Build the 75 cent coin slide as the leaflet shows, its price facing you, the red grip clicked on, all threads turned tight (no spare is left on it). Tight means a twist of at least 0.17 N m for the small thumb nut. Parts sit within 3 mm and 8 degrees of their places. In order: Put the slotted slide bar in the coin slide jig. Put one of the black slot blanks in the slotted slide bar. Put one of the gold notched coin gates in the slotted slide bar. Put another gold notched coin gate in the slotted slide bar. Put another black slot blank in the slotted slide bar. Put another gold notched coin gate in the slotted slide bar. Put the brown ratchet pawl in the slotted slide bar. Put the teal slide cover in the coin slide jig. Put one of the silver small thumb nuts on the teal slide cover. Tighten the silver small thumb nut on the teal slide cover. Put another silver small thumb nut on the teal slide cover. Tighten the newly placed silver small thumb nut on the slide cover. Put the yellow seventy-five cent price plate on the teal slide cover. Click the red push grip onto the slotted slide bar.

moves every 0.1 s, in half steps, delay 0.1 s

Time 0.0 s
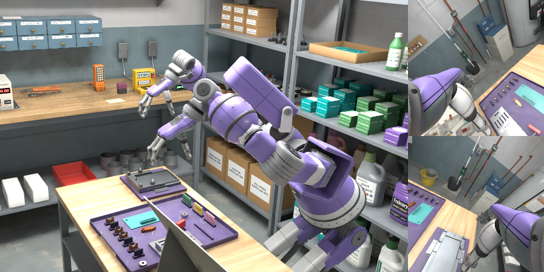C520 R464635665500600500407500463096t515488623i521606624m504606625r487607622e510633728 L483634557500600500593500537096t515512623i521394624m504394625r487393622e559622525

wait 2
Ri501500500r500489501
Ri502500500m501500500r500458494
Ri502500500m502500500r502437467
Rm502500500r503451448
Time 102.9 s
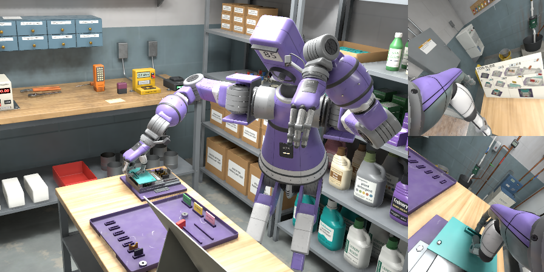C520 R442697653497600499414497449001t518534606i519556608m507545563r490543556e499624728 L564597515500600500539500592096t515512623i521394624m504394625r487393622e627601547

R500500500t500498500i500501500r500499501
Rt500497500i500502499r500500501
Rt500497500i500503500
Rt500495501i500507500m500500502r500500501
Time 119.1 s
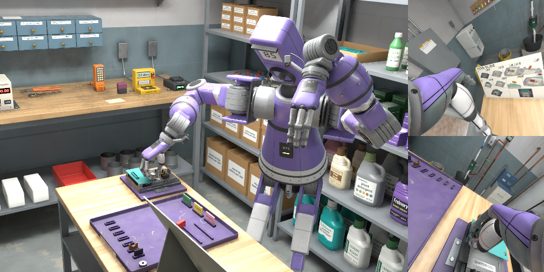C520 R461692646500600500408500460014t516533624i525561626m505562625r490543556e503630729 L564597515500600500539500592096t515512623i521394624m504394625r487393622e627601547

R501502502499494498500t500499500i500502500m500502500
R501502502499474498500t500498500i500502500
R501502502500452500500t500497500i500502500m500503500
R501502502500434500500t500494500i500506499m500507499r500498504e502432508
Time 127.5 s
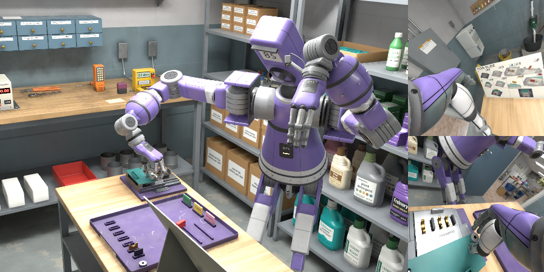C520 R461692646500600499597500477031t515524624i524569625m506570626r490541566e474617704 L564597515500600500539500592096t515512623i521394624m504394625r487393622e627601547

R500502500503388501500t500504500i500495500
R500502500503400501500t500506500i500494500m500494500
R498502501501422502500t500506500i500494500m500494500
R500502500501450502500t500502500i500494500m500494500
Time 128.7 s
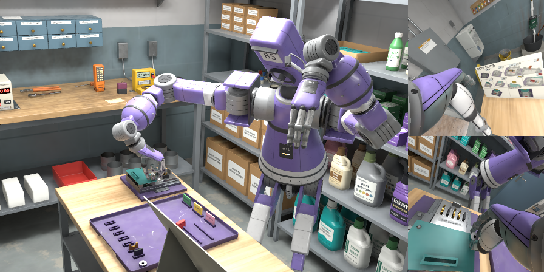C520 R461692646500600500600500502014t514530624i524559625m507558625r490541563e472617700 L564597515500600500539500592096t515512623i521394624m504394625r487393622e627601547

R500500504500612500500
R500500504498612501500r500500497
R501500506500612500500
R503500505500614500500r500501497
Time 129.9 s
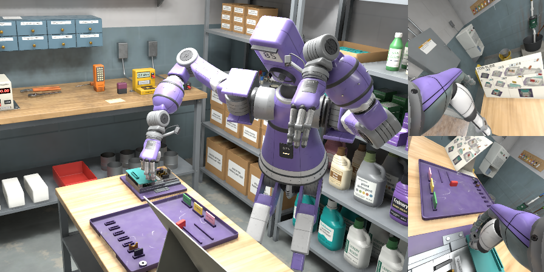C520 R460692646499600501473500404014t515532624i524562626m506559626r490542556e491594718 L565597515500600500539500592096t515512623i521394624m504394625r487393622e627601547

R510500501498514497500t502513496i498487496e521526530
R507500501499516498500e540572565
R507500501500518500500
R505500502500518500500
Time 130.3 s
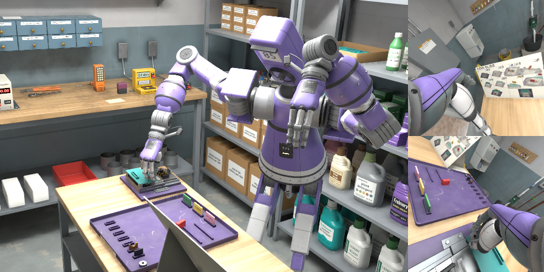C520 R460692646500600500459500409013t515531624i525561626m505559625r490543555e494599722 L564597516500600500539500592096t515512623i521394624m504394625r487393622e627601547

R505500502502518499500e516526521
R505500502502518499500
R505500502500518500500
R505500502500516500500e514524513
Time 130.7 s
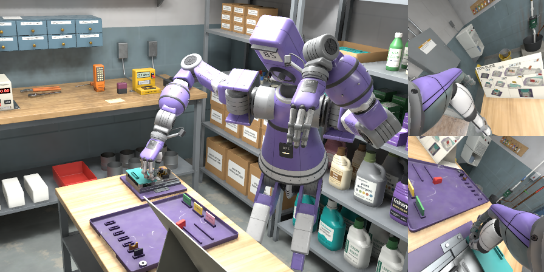C520 R460692646500600500449500414013t515531624i525560626m505559625r490543555e497603725 L564597515500600500539500592096t515512623i521394624m504394625r487393622e627601547

R505500502499516498500e508516507
R505500502499518498500
R507502501502536499500e515544515
R507502501502570499500t504515495m500492496
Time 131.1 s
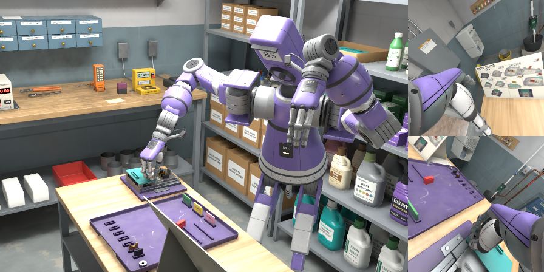C520 R461692646500600499440499420013t515531624i525560626m505558625r490543555e499608727 L564597515500600500539500592096t515512623i521394624m504394625r487393622e627601547

R507500501500588500500
R504500500498580501500
R504500500500560500500e473546481
R504500500500528500500
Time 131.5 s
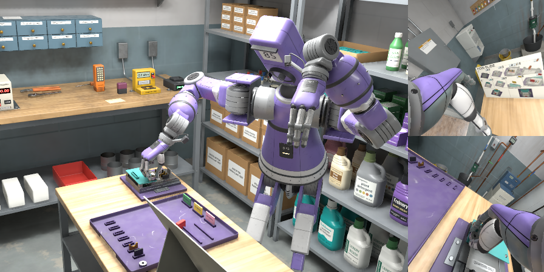C520 R461692646499600499406499466013t515532624i525561626m505559625r490543555e498625727 L564597515500600500539500592096t515512623i521394624m504394625r487393622e627601547

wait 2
Rt503511497i498490497m500493498
Rt501504499i499496499m500497499
Rt500499500i500501500m500501500
R503500498501494497500t500499500i500501500
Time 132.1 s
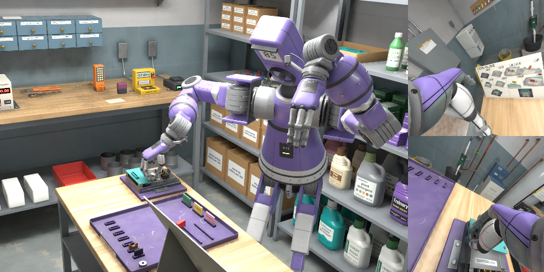C520 R461692646499600500404499473015t515531624i525562626m505559626r490543555e498626726 L564597515500600500539500592096t515512623i521394624m504394625r487393622e627601547

R503500498502474499500t500498500i500501500m500501500
R503502498500452500500t500498500i500502500m500502500
R504502500499426498500t500495500i500505499m500506499r500499501e523442517
R503500501499408498500t500495500i499508499m501509499r500498505
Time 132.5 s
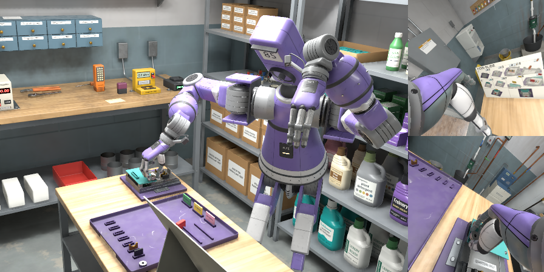C520 R461692646500600500413500451020t515529624i525564626m505563626r490543555e501619729 L564597515500600500539500592096t515512623i521394624m504394625r487393622e627601547

R500498500498426501500i499505499m501508499r500497506
R497498499498452501500i499502500r500498507e480434481
R499500498500468500500m501500500r500499505e484460484
R498500501500470500500i500499500m500498501r500500504e482462480
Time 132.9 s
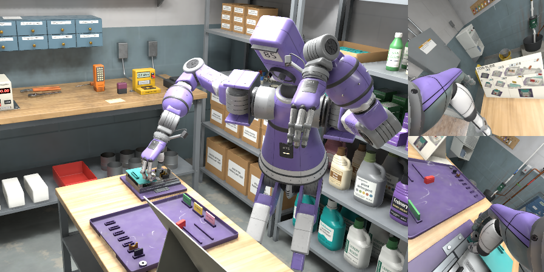C520 R462692646500600500443500418031t515524624i524570625m506572625r490540562e498606726 L564597515500600500539500592096t515512623i521394624m504394625r487393622e627601547

R500500500500472500500e478456473
R500500500499472498500e472448465
R500502500500472500500e474458466
R497500502501470502500
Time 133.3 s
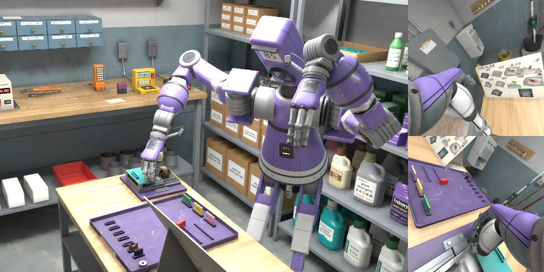C520 R461692646501600500463500407030t515524624i524569625m506570626r490540566e492595719 L564597515500600500539500592096t515512623i521394624m504394625r487393622e627601547

R498502501501460502500
R500500500499450498500
R502498499499444498500
R502498499499438498500e489550501
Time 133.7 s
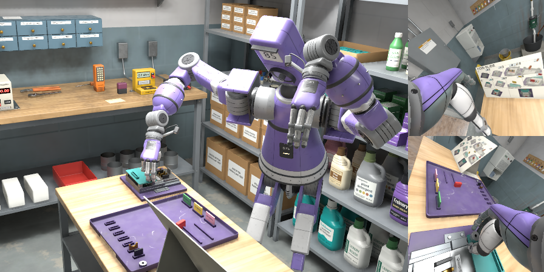C520 R461692647500600500492500400030t515524624i524569625m506570626r490540566e494607724 L565597516500600500539500592096t515512623i521394624m504394625r487393622e627601547

R502500499500420500500
R499502498500400500500
R497502499500390500500
R497500499500388500500
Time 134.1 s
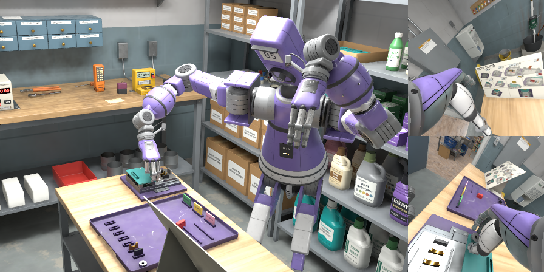C520 R461692646500600499551499414030t515524624i524569625m506570626r490540566e485615717 L565597515500600500539500592096t515512623i521394624m504394625r487393622e627601547

R499500498503390501500
R499500498503388501500
R500502500503388501500
R500502500503388501500t500502500i500496500m500496500
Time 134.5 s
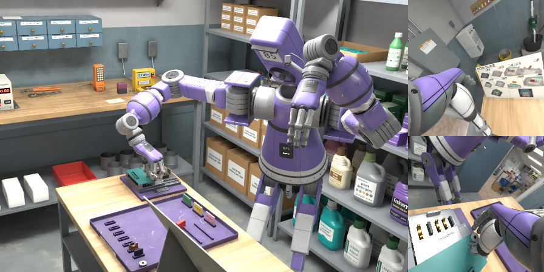C520 R461692646501600499597499476030t515524624i524569625m506570626r490540566e473617702 L564597515500600500539500592096t515512623i521394624m504394625r487393622e627601547

R500502500503388501500t500504500i500495500m500494500
R500502500501394502500i500495500m500494500
R499502498501410502500t500504501i500495500m500494500
R498502501501436502500i500495500m500494500
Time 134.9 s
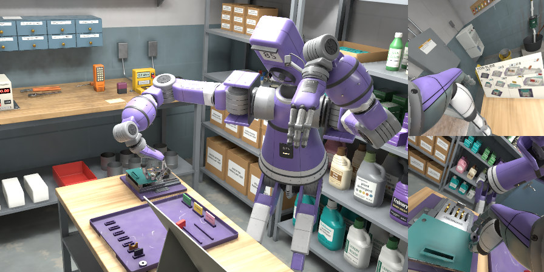C520 R461692646501600499586500550021t515527624i524564625m506563626r490540566e468618691 L564597515500600500539500592096t515512623i521394624m504394625r487393622e627601547

R498502501501464502500t500504500i500494500m500494500
R500502500501494502500t500501500i500499500m500497500
R500502500503526501500t500508498i499497499m500497498
R498502501500552500500t501514496i498495498m500495497r500500497
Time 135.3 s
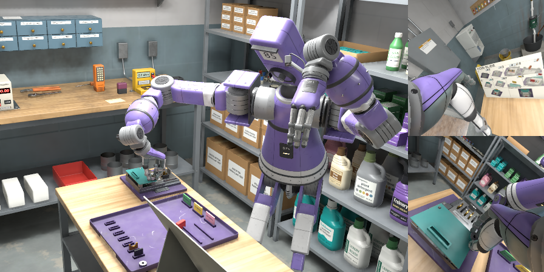C520 R461692646500600500574500567016t515529625i524561626m506559626r490540566e467618690 L565597515500600500539500592096t515512623i521394624m504394625r487393622e627601547

R498502501500580500500t502518494i498492497m500493496
R501500502500600500500t502512496i499495498m500495497r500500497e522496547 Le499500498
R501500502500610500500t502513496i499494498m500494497r500500497
R501500502500612500500t503515496e539496570
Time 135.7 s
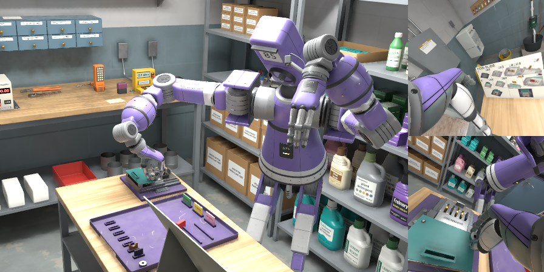C520 R461692646500600500599500512014t514530624i524560625m506559625r490540562e471617698 L564597515500600500539500592096t515512623i521394624m504394625r487393622e627601547

R501500502500610500500t503516495i499493498m500493497r500500497
R501500502498612501500t504516495r500501497
R502500503498614501500
R502500503500614500500r500501498e570484576
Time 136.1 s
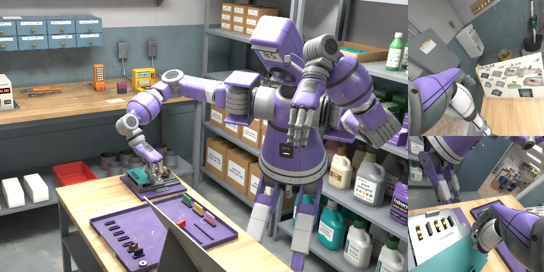C520 R461692646499600501578501438014t514531624i524560625m506559625r490541558e481615713 L564597515500600500539500592096t515512623i521394624m504394625r487393622e627601547

R502500503499612498500
R504500503497606499500
R505500504498588501500t505515496m499492497r500501499
R504500503500568500500
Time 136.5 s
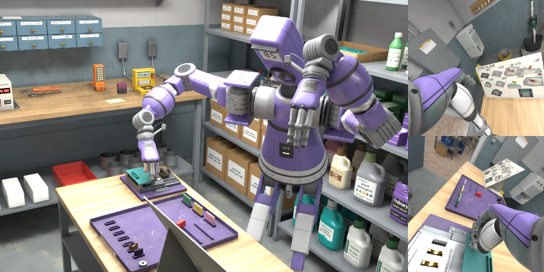C520 R461692646500600500521500402013t513531624i524560625m506560625r490542557e491611722 L564597515500600500539500592096t515512623i521394624m504394625r487393622e627601547

R504500503500556500500
R502502503501554502500e488414466
R502502503501542502500e479420454
R507500501499528498500t503513496i497490496r500501499e487452468
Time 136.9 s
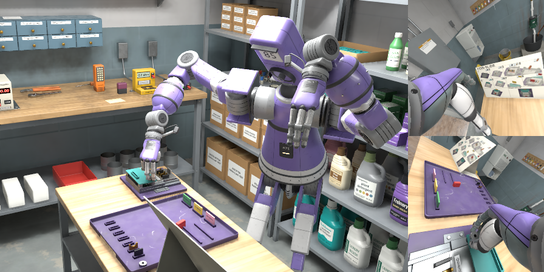C520 R460692647499600501472501404013t516533624i525562626m506560625r490543556e491592717 L565597515500600500539500592096t515512623i521394624m504394625r487393622e627601547

R508500498498522497500e504496503
R506500499497522499500e518530529
R504500500498522501500
R504500500501522502500
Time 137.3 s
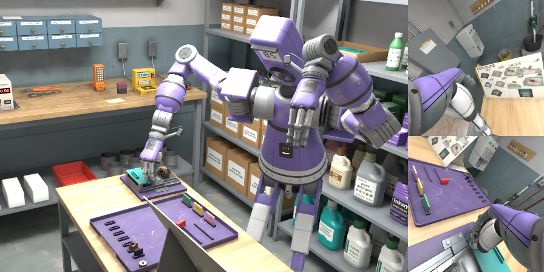C520 R461692646500600500458500409013t515532624i524561625m505560625r490543555e492593718 L564597515500600500539500592096t515512623i521394624m504394625r487393622e627601547

R504500500502522499500e523542529
R504500500500524500500e518532520
R504500500500524500500
R506500499502536499500e511538517
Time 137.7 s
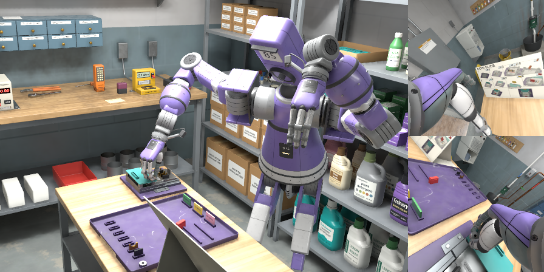C520 R461692646500600500444500417013t515532624i524561625m505560625r490543555e496602724 L564597515500600500539500592096t515512623i521394624m504394625r487393622e627601547

R506502499502566499500e508566514
R504500500500588500500
R504498500498582501500
R503500498498560501500
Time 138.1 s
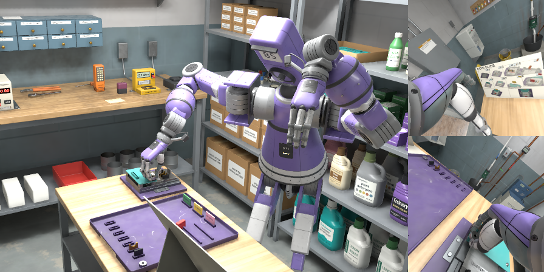C520 R461692646500600500415500448013t515532624i524562625m505560625r490543555e498614727 L564597515500600500539500592096t515512623i521394624m504394625r487393622e627601547

R503500498501530502500
hold
hold
Rt502511497i499491498m500493497
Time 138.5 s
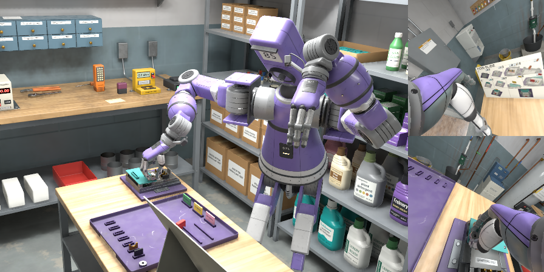C520 R461692646499600500404499473013t516532624i524562626m505559625r490543555e494619725 L564597515500600500539500592096t515512623i521394624m504394625r487393622e627601547

Rt501505499i500496499m500497499
Rt500499500i500501500m500501500
R503500498499494498500t500499500
R503500498500474500500t500498500i499502500m500502500
R502500499500450500500t500498500i499502500m500502500e525470516
R502500499502424499500t500496500i500504500m500505500r500500501
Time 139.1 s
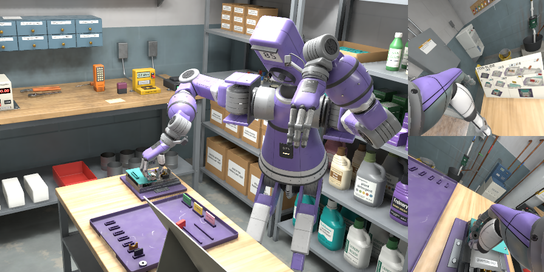C520 R461692646500600500407500462018t515530624i524564626m505562626r490543555e497616726 L564597515500600500539500592096t515512623i521394624m504394625r487393622e627601547

R502500499501408497500t500495500i500506500m501509500r500498505
R502500499497420499500i500504500m501508499r500499505e487416477
R497498499497442502500m501504499r500499505
R497498499498458501500t500499500m501500500r500499505
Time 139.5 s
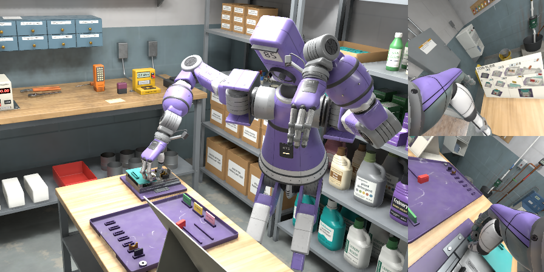C520 R462692646501600501439501421029t515526624i524570626m506570625r490542559e496602724 L565597515500600500539500592096t515512623i521394624m504394625r487393622e627601547

R498500501500460500500m500498500r500499504
R498500501500460500500r500499504
R499500498500458500500m500499500
R501502497500452500500e455448406
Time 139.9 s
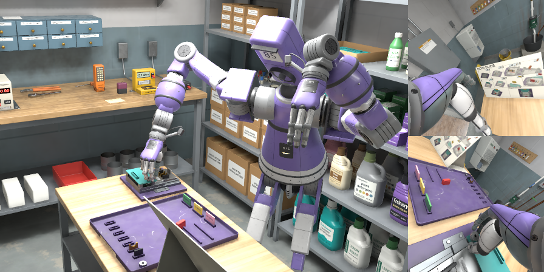C520 R461692646500600500465500406030t515525624i524570626m506570625r490541565e488586711 L564597515500600500539500592096t515512623i521394624m504394625r487393622e627601547

R502504499499446498500e463472425
R502502503499444498500
R502502503502432499500
R500500500502412499500
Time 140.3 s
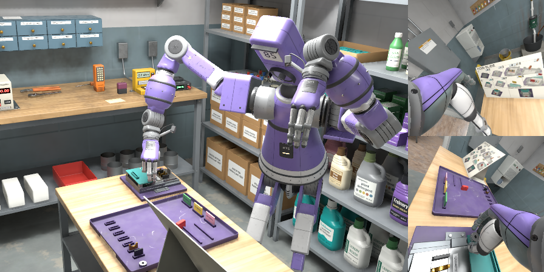C520 R461692646500600499502499400030t515525624i523570626m506569625r490541566e480579695 L564597515500600500539500592096t515512623i521394624m504394625r487393622e627601547

R500500500502398499500
R500502500500390500500
R500502500500390500500
R500500500502390499500
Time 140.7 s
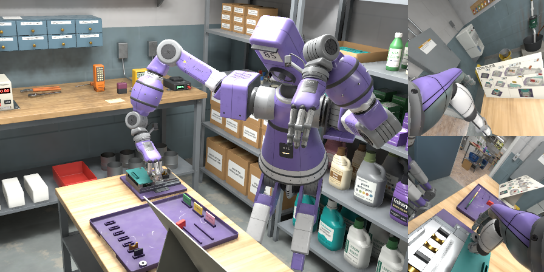C520 R461692646500600500566500425030t515525624i523570626m506569625r490541566e473581681 L564597515500600500539500592096t515512623i521394624m504394625r487393622e627601547

R499500498502392499500
R499500498500390500500
R500500500500392500500t500505500i500494500m500495500
R500500500500390500500
